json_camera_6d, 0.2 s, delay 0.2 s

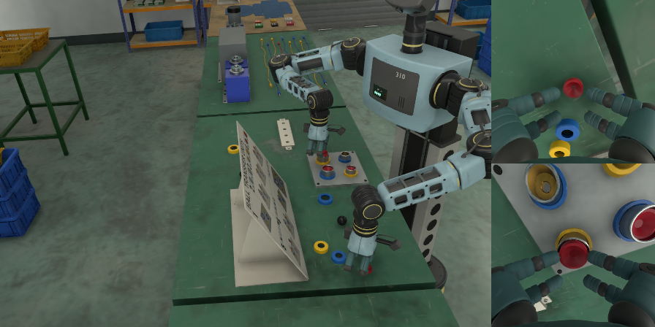R 261 -30 1553, 6 83 56, -35 54 -76, 31, tips 19 -23 109, 19 24 109, -19 21 108, -19 -21 109. L 306 277 1145, 7 83 55, -47 52 -72, 29, tips 19 23 109, 19 -23 109, -19 -23 109, -19 23 109. Base. Camera 889, -6 -83 -56
{"right": {"position": [0.261, -0.030, 1.553], "rotation": [0.935, 0.150, -0.321, -0.349, 0.542, -0.764], "gripper": 0.031, "thumb": [0.019, -0.023, 0.109], "index": [0.019, 0.024, 0.109], "middle": [-0.019, 0.021, 0.108], "ring": [-0.019, -0.021, 0.109]}, "left": {"position": [0.306, 0.277, 1.145], "rotation": [0.881, 0.212, -0.422, -0.468, 0.516, -0.717], "gripper": 0.029, "thumb": [0.019, 0.023, 0.109], "index": [0.019, -0.023, 0.109], "middle": [-0.019, -0.023, 0.109], "ring": [-0.019, 0.023, 0.109]}, "base": [0.000, 0.000, 0.000]}

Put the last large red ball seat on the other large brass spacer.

{"right": {"position": [0.261, -0.030, 1.554], "rotation": [0.935, 0.150, -0.321, -0.349, 0.541, -0.765], "gripper": 0.033, "thumb": [0.019, -0.025, 0.109], "index": [0.019, 0.026, 0.110], "middle": [-0.019, 0.023, 0.108], "ring": [-0.019, -0.023, 0.109]}, "left": {"position": [0.306, 0.281, 1.147], "rotation": [0.882, 0.212, -0.421, -0.467, 0.516, -0.719], "gripper": 0.014, "thumb": [0.019, 0.015, 0.109], "index": [0.019, -0.015, 0.109], "middle": [-0.019, -0.015, 0.109], "ring": [-0.019, 0.015, 0.109]}, "base": [0.000, 0.000, 0.000]}
